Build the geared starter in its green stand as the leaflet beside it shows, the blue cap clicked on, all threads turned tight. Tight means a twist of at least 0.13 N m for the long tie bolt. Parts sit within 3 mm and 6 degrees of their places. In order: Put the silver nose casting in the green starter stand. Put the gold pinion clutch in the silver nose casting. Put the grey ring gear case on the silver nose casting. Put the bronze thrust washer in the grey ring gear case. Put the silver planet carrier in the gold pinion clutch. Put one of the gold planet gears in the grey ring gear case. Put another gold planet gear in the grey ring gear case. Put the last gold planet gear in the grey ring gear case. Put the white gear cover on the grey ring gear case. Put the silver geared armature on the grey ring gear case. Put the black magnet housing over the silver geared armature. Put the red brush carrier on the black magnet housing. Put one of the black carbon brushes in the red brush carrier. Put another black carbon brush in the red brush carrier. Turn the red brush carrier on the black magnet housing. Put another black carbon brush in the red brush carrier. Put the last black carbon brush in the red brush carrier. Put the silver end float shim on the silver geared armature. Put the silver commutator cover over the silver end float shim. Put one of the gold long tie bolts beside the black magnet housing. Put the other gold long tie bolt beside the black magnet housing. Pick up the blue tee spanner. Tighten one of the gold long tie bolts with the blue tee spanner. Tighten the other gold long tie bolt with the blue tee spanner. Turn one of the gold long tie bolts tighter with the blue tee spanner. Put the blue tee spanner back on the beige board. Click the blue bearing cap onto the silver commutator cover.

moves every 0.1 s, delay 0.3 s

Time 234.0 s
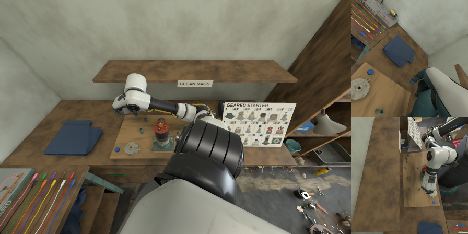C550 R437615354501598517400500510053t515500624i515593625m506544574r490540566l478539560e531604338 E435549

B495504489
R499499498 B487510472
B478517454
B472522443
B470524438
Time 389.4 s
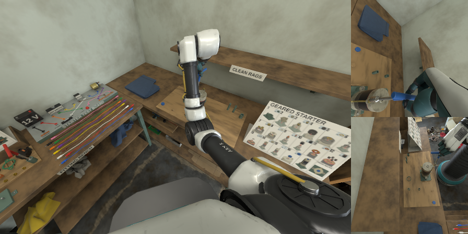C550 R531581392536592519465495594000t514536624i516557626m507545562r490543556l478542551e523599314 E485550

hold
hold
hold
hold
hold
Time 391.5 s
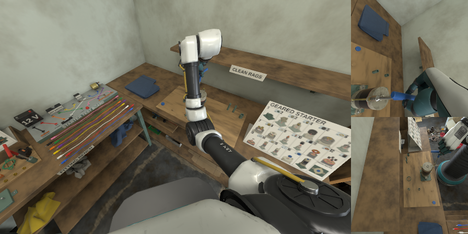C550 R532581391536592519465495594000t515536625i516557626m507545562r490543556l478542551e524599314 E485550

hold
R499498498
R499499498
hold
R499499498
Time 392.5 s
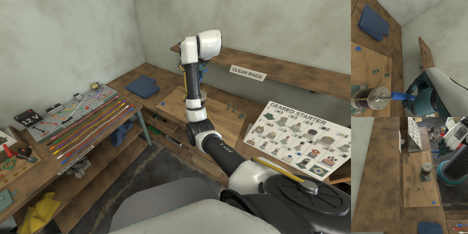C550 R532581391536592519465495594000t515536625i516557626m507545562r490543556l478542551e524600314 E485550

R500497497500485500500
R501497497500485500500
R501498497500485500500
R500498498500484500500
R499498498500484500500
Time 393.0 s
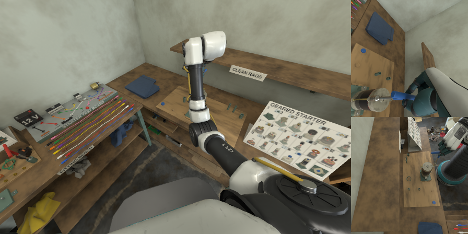C550 R532582391532592524451495587000t516536625i517558626m507545562r490543556l478542551e530601315 E485550

R500497497500485500500
R500498497500485501500
R500497498500484501500
R500497498500484500500
R500497498500485500500
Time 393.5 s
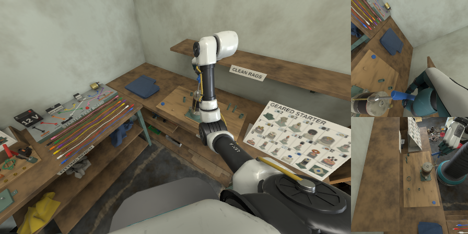C550 R532582391526591531431495573000t516536625i517558626m507545562r490543556l478542551e538601315 E485550

R500498498500485500500
R500498498500485501500
R500498498500490501500
R500499498
hold
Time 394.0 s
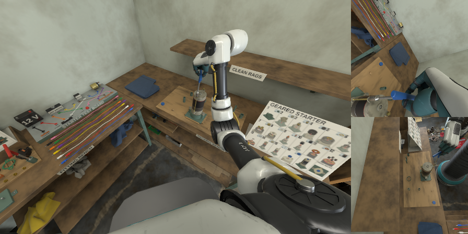C550 R532582391517592537414495551000t516536625i517558626m507545562r490543556l478542551e549600316 E485550

hold
hold
hold
R499499498500502500500
R499500498500504500500
R498501497500505500500
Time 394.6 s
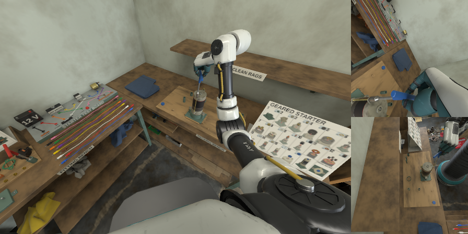C550 R532582391513592538410494544000t516536625i517558626m507545562r490543556l478542551e554599316 E485550

R498501497500505499500
R498501498
hold
hold
R500499500
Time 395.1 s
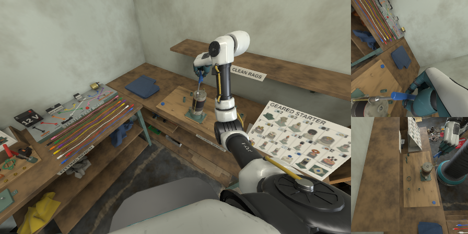C550 R532583390515592537413495550000t515536624i517557626m507545562r490543556l478542551e551601316 E485550

R500498501
R499497500
hold
R499496498
R499495498
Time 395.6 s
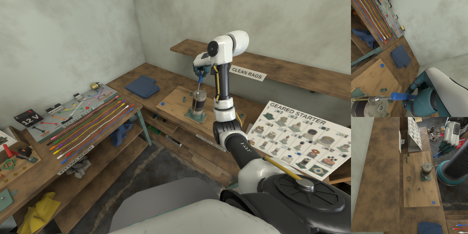C550 R532582391516592537413495550000t515536624i517557626m507545562r490543556l478542551e551600316 E485550

R499493499
R499493499
hold
hold
hold
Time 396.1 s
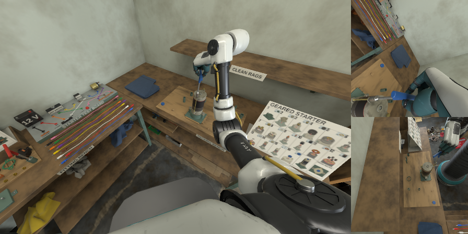C550 R532582391516592537413495550000t516536625i517557626m507545562r490543556l478542551e550600316 E485550

hold
hold
hold
hold
hold
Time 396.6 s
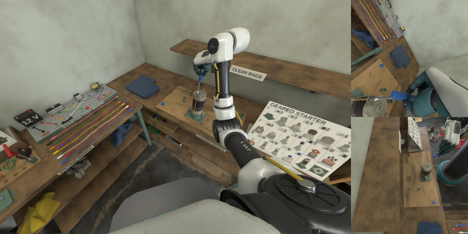C550 R532581391516592537413495550000t516536625i517557626m507545562r490543556l478542551e550599316 E485550

hold
hold
hold
hold
hold
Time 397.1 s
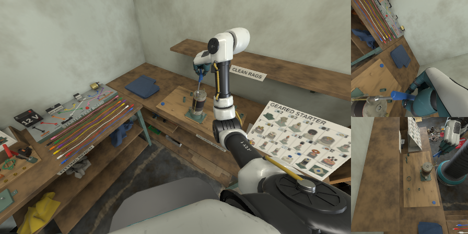C550 R532581391516592537413495550000t516536625i517557626m507545562r490543556l478542551e550599316 E485550

hold
R499498499
R499499500
R500499500
R500499500
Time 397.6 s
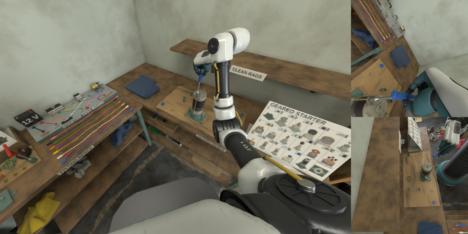C550 R532581391516592537413495550000t516536625i517557626m507545562r490543556l478542551e550599316 E485550

R500499500
R499499500
R499499500
hold
hold
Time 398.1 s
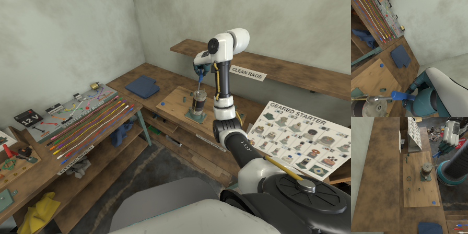C550 R532582392516592537413495550000t516536625i517557626m507545562r490543556l478542551e550599316 E485550

hold
hold
hold
R500498499
hold
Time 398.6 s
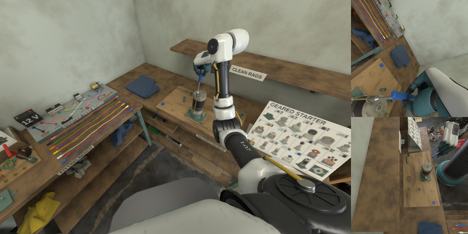C550 R532582392516592537413495550000t516536625i517557626m507545562r490543556l478542551e550599316 E485550

R500499498
hold
R499499498
hold
hold
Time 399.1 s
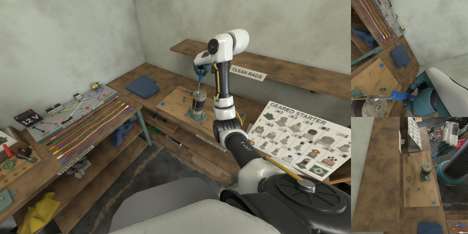C550 R533582392516592537413495550000t516536625i517557626m507545562r490543556l478542551e551600316 E485550

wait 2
R499498499500507500500
R498498499500514500500
R497498498501517500500
R497498498501517500500
R498498499500517500500
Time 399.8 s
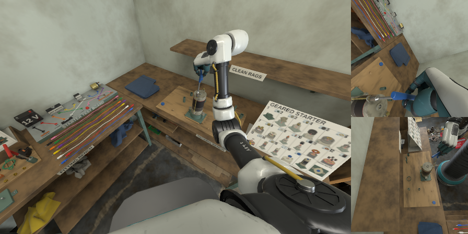C550 R533582392518592536416495555000t516536625i517557626m507545562r490543556l478542551e550600316 E485550

R498498499500517500500
R498498499500517499500
R498498499500517499500
R498497499500517500500
R498498499501516500500
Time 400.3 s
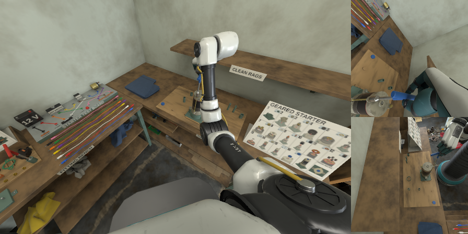C550 R533583392527592529436494577000t516536625i517557626m507545562r490543556l478542551e538601315 E485550

R499498499501510500500
R499499499500504499500
hold
hold
hold
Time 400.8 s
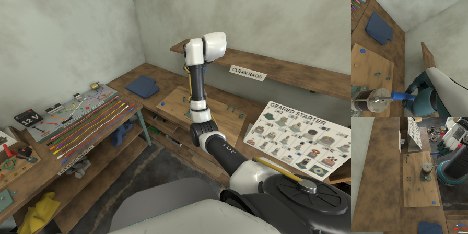C550 R533583392533592522456494590000t516536625i517557626m507545562r490543556l478542551e528601314 E485550

R499499498500498500500
R499500498500496500500
R499500498500495500500
R500500498500495500500
R499499498
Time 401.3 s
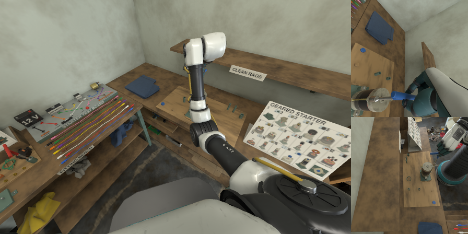C550 R533583392533592523454495589000t516536625i517557626m507545562r490543556l478542551e528601314 E485550

hold
hold
R499498498t501504499i500496499
Rt499500500i500499500
Rt500498500i500502500
Rt500496500i500504500
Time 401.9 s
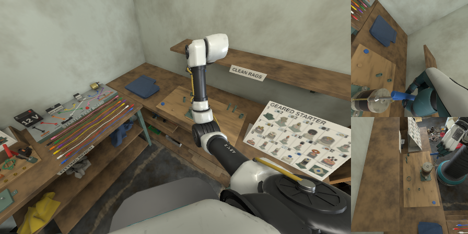C550 R533584392532592524450495587000t516536625i517557626m507545562r490543556l478542551e530602314 E485550

Rt500491499i499509499m500500502r500499502l500499501
Rm500499507r500497503l500500503
Rt500495500i499504500m500499506r500498506l500499503
Rt500499500m499500506r500499504l501498506
R499491499m499500502
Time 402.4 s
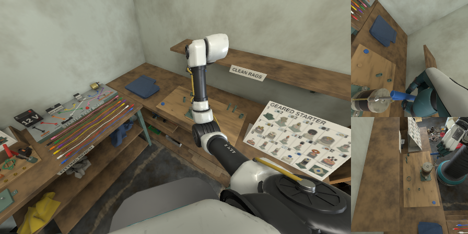C550 R533584392532592524450495587008t515531625i516563626m507545563r490543556l478542551e530602314 E485550

R499479499m500500502r500500502l500500503
R499476498m500500502r500500502l500500502
R499485498r500500502
Rm500500502r500500502
Rm500500502r500500502
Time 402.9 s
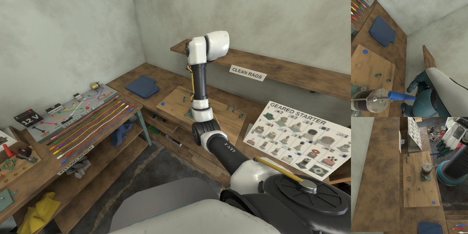C550 R533581392532592524450495587014t515527624i515567626m506544570r490540562l478540558e529600316 E485550

Rm500500502r500500502
hold
hold
R499498503498491506500t500504500i500494500
R499497508496481512500
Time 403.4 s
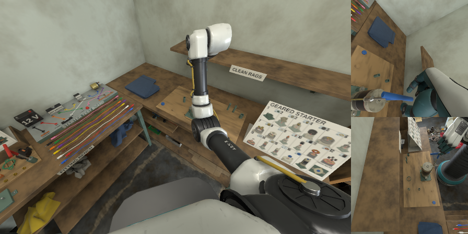C550 R533577392532592524450495587014t515527624i515567626m506543574r490540566l478539559e529597317 E485550

R501497510495476515500i500494499
R501498510494475516500t500503500i501494499
R499497510494475516500t500503500i501495500
R498496510494475517500t499503500
R498497510494475517500t500504500i500498500
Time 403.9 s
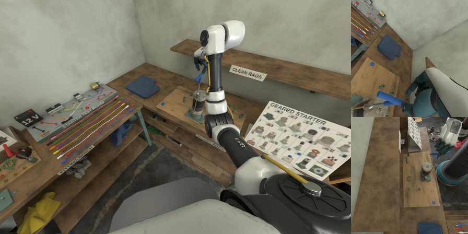C550 R532578396512596524432491573007t515530624i516560625m506544574r490540566l478539559e542595320 E485550

R499498510495477516500t500504500
R499503507497485511500t500504500
R500508502t500502499i500496499r500500499
R500511498t500501500i500500501r500500501
R501509498t500503499i500497499m500500499r500500499
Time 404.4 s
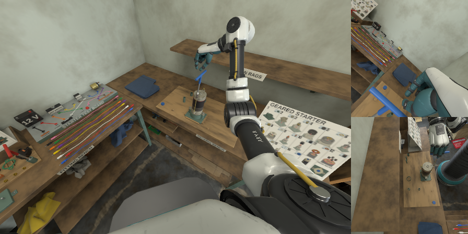C550 R530578401479597512412476541000t515536624i516556625m506544574r490540566l478539559e559584323 E485550

R505505498t500505499i501496498m500500497r500500497l501500498
R510501499t500500501i500501500m500500501r499500500l501500500
R515499497r500500501
R518499493m500500502r500500502
R519498486i500501500
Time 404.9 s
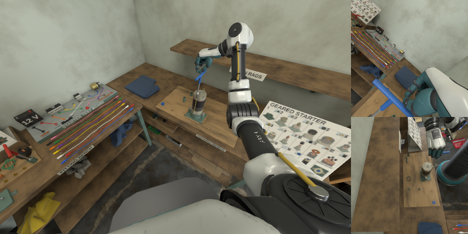C550 R532582401476597511412474540000t515540623i517552624m506544572r490540564l479539558e561585322 E485550

R518498480
R512498474t500499500
R504498469
R493498468
R484499472
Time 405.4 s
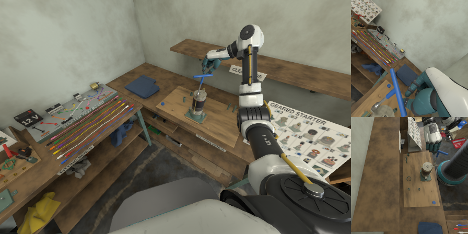C550 R541582396477597511412474540000t515538625i516555625m506543574r490540566l479539559e570586319 E485550

R475499479
R470499487
R468498499
R470498509
R475498518i499501501
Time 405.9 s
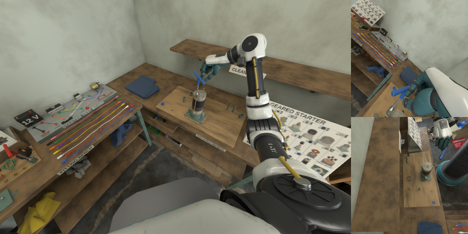C550 R535583383477597511412474540000t515537625i516555625m506543574r490540566l479539559e579593311 E485550

R483499524
R494499528
R504498529
R515498525
R522498518
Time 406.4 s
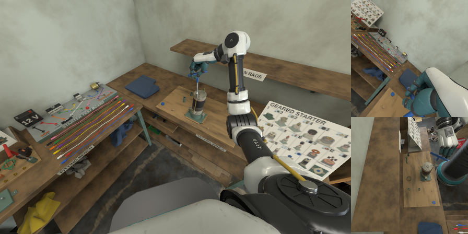C550 R523583391476597510412474540000t515538625i516556626m506543574r490540566l479539559e563594317 E485550

R528498508i500500499
R530498500
R529498489t499500500
R523499480
R514498472t499500500
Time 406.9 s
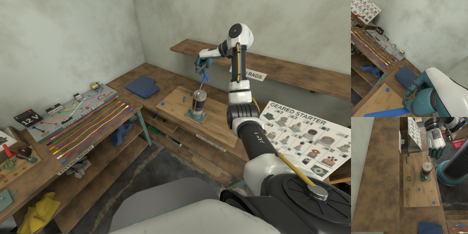C550 R533583400476597510412474540000t516538624i516556626m506543574r490540566l479539559e562585322 E485550

R505498469
R494498468
R484499471
R475499479
R470499488
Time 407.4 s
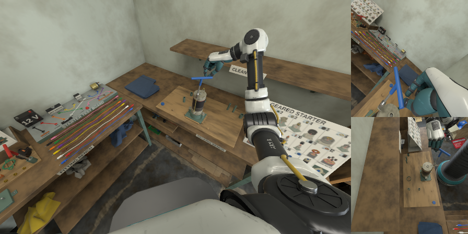C550 R541583390477597511412474540000t514538624i516556625m506544574r490540566l479539559e576589315 E485550

R468498499
R470498508
R476498518i500500501
R483499524
R494498528t501500500
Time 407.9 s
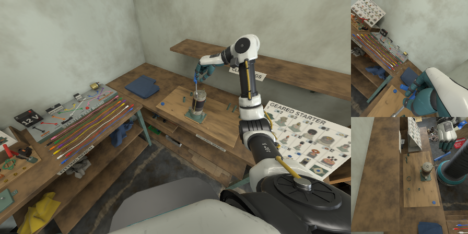C550 R529583384476597511412474540000t514538624i516556625m506544574r490540566l479539559e574595312 E485550

R504498528
R515498524
R523498518
R528498509
R530498500
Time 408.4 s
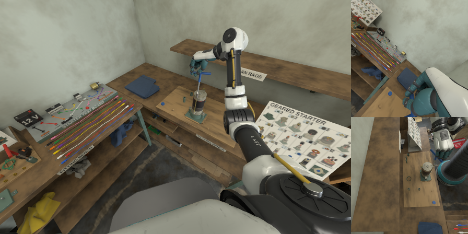C550 R525583397476597510412474540000t515538624i516556626m506544574r490540566l479539559e560590320 E485550

R527498489t498499500
R523498480
R515498472
R506499468
R493499468
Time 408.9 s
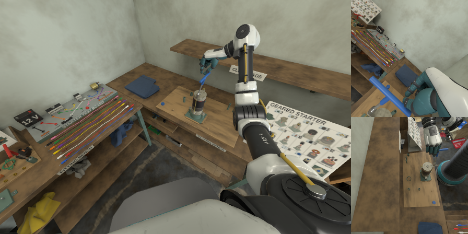C550 R540583397476597511412474540000t515538624i516556626m506544574r490540566l479539559e570586319 E485550

R484499472
R480498480
R481498487t501500500
R487498494i500500499
R494499497
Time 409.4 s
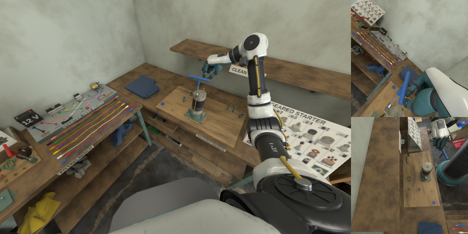C550 R538583385477597511412474540000t514538624i516556626m506544574r490540566l479539559e579592311 E485550

hold
hold
hold
R494498498
R488498499
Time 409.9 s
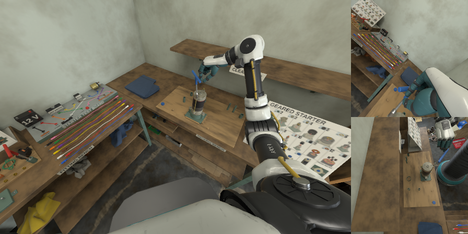C550 R534583382476597511412474540000t515538624i516556625m506544574r490540566l479539559e578594310 E485550

R482498501
R480498504i500500501
R480498510
R482498516
R487498522
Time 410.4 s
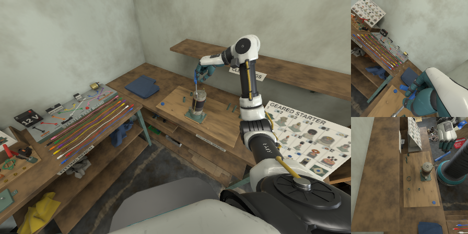C550 R528583383476597511412474540000t515538624i516556625m506544574r490540566l479539559e572595313 E485550

R494498526i500501500
R503499527
R512498525
R520498518
R526497511
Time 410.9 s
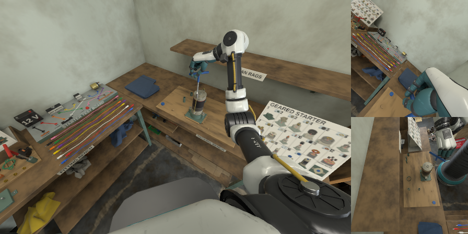C550 R524583394476597510412474540000t515538624i516555626m506544574r490540566l479539559e561593319 E485550

R528498501
R528498493
R524499483
R519498476t499499501
R509499471
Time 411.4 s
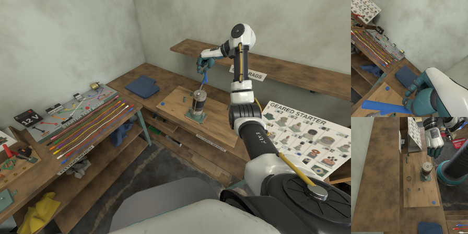C550 R535583400476597511412474540000t516538624i516556626m506544574r490540566l479539559e563585322 E485550

R499499469t499499500
R488499470
R480498475
R474498483
R470498492t501500500
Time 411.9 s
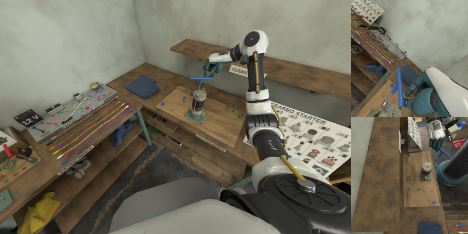C550 R541583388477597511412474540000t514538625i516556626m506544574r490540566l479539559e577590313 E485550

R469499502
R471499511
R478498519
R486498525
R497498527
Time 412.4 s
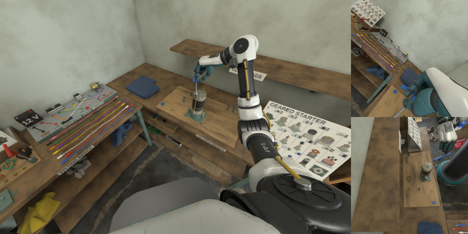C550 R528583384476597511412474540000t515537624i516556626m506544574r490540566l479539559e573595313 E485550

R506498527
R515498523
R522498517
R527498508
R529498500
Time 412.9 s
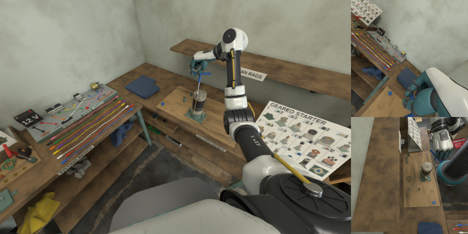C550 R525583397476597510412474540000t515537624i516555626m506544574r490540566l479539559e560590320 E485550

R527498490
R523499481t499500500
R516498474t499500500
R507498470
R496498469
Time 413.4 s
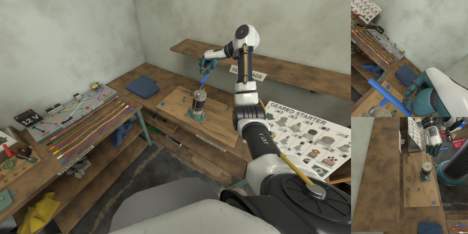C550 R538583398476597511412474540000t515538624i516556626m506544574r490540566l479539559e566585320 E485550

R487499472
R478499478
R472499485
R469498494
R470498504
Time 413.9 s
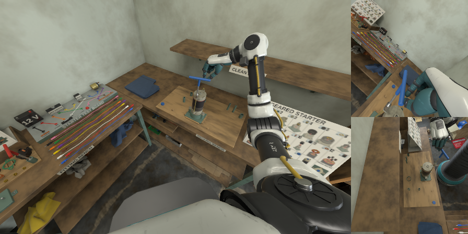C550 R538583385477597511412474540000t514538624i516556626m506544574r490540566l479539559e579591311 E485550

R474498513
R479499520
R487499522
R494498520
R500498515
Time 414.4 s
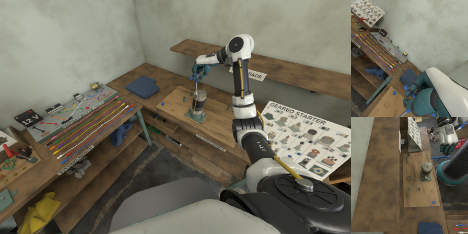C550 R525584386476597511412474540000t514538624i516555626m506544574r490540566l479539559e568596314 E485550

R502497509
R501495502
R499491496
R498485495
R498480497
